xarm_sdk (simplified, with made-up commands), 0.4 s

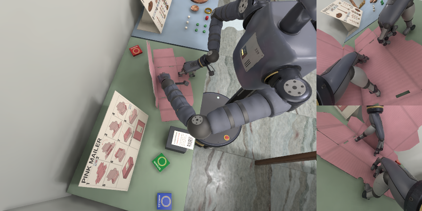R 323 -134 2, 17 1 -98, 98 5 17, 31, tips 16 15 107, 16 78 108, 6 44 74, -10 40 66, -21 39 60. L 458 -71 14, 2 -4 -100, -6 100 -4, 96, tips 15 14 122, 21 -105 125, 5 -103 125, -12 -107 122, -28 -104 102. Base. Camera 546 470 973, -3 -38 -92, -100 6 1
right.set_servo_cartesian([323.1, -134.0, 2.0, 170.0, 0.2, 93.1])
right.set_gripper_position(270)
right.move_thumb(15.9, 15.5, 107.2)
right.move_index(16.3, 78.5, 107.6)
right.move_middle(6.3, 43.6, 74.4)
right.move_ring(-9.8, 40.1, 65.8)
right.move_little(-21.4, 39.0, 59.5)
left.set_servo_cartesian([458.1, -71.1, 14.3, -177.5, 0.9, -176.8])
left.set_gripper_position(850)
left.move_thumb(15.0, 14.3, 122.2)
left.move_index(20.9, -104.5, 124.6)
left.move_middle(4.7, -103.0, 125.1)
left.move_ring(-12.5, -106.9, 121.6)
left.move_little(-28.1, -104.4, 102.2)
base.move(0.0, 0.0, 0.0)

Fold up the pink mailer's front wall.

right.set_servo_cartesian([338.3, -134.9, -0.1, 170.1, 0.2, 93.0])
right.set_gripper_position(268)
right.move_thumb(16.4, 15.7, 106.7)
right.move_index(16.3, 78.6, 107.6)
right.move_middle(6.3, 43.6, 74.5)
right.move_ring(-9.7, 40.2, 65.1)
right.move_little(-21.2, 39.0, 59.6)
left.set_servo_cartesian([451.5, -66.7, -7.7, -180.1, -0.2, -176.9])
left.set_gripper_position(847)
left.move_thumb(15.0, 9.9, 124.2)
left.move_index(21.3, -105.9, 124.2)
left.move_middle(1.8, -113.0, 126.3)
